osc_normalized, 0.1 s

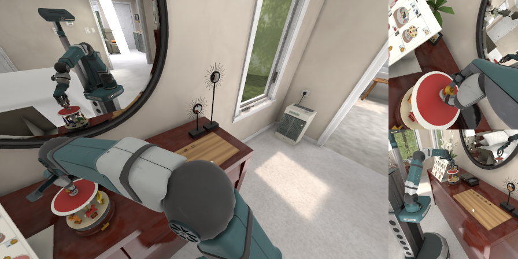R 296 604 217, 0 0 -100, 39 92 0, 11, tips 15 29 124, 15 64 125, 6 45 63. Base. Camera 27 174 675, 80 0 -60, 0 -100 0

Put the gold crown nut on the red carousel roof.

[0.000, 0.000, 0.000, 0.000, 0.000, 0.000, 1.00, 0.000, 0.000, 0.000, 0.000, 0.000, 0.000, 0.000, 0.000, 0.000, 0.000, 0.000, 0.000]
